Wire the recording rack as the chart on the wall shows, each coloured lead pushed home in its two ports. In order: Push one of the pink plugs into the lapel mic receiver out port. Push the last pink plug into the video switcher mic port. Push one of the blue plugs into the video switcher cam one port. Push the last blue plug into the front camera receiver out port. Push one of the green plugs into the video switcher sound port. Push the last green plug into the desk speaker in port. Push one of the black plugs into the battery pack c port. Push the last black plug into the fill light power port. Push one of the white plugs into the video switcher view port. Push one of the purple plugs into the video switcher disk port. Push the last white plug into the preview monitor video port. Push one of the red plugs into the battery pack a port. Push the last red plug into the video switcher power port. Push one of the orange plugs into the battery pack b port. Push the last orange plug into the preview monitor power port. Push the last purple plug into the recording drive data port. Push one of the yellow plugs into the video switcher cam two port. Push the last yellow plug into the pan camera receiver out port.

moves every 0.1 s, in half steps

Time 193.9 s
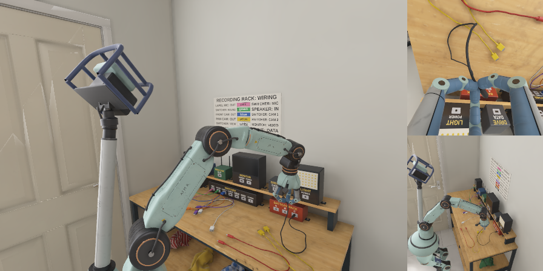C509 R589610461502598519453484587002t500497632i511507633m491505632e507531421

R594460427501542498500
R598454434501540498500
R592458451503538499500
R553496507503536499500
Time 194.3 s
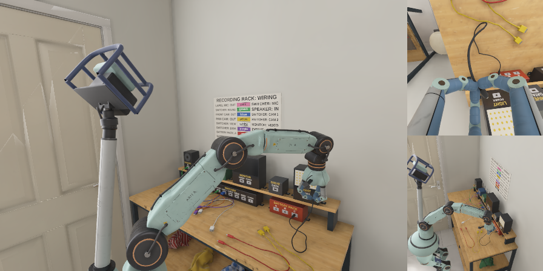C509 R610600446508598519482483597002t500497632i511507633m491505632e520541416

R509540565501534498500
R478562596501532498500
R465566602502530497500
R473560593502524497500
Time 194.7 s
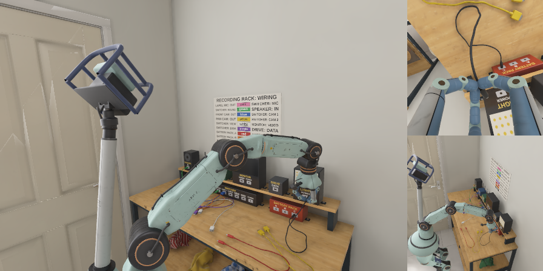C509 R608612464513598517506482598002t500497632i511507633m491505632e518543424

R489550584501516498500
R507536568500508500500
R516522548
R514510524
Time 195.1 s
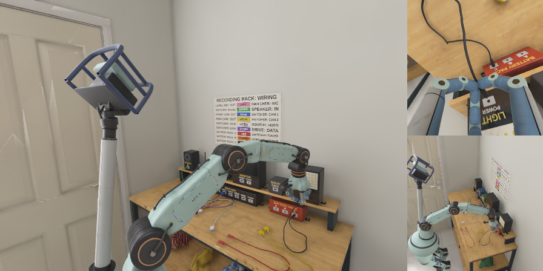C509 R609620479515598516514482597002t500497632i511507633m491505632e521551432

hold
hold
hold
R506500501504498498500
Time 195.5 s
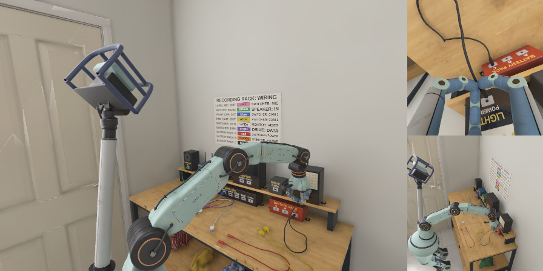C509 R609620480515598516514482597002t500497632i511507633m491505632e521552432

R512502502506496494500
R514502503506496494500
R511502504
R506502501501498498500
